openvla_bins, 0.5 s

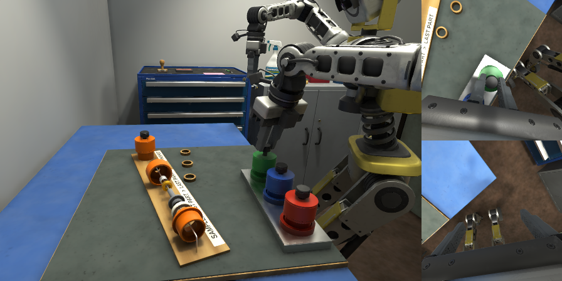R 166 -267 1073, -3 93 35, 31 -33 89, 110. L 132 9 644, -17 79 59, 89 -14 44, 24. Base. Camera 1170, 3 -93 -35

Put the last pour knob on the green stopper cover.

128 128 128 128 128 128 255 128 130 129 128 128 128 80 128 128 128
